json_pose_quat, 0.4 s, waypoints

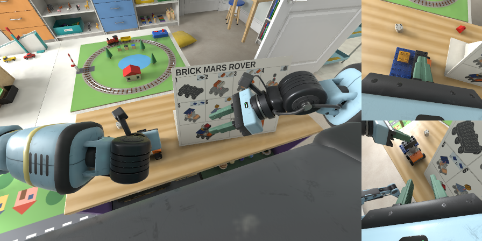R 379 -188 186, 30 67 -68, 91 -42 -1, 41. L 437 30 129, 66 -4 -75, -5 -100 1, 0. Base. Camera 180 -22 544, 54 -17 -82, -30 -95 0
{"right": {"position": [0.379, -0.188, 0.186], "rotation": [0.219, -0.773, -0.492, -0.335], "gripper": 0.041}, "left": {"position": [0.437, 0.030, 0.129], "rotation": [0.012, 0.935, -0.021, 0.353], "gripper": 0.000}, "base": [0.000, 0.000, 0.000]}

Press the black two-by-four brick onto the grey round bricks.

{"right": {"position": [0.379, -0.188, 0.185]}, "left": {"position": [0.437, 0.030, 0.111], "rotation": [0.010, 0.939, -0.022, 0.342]}}
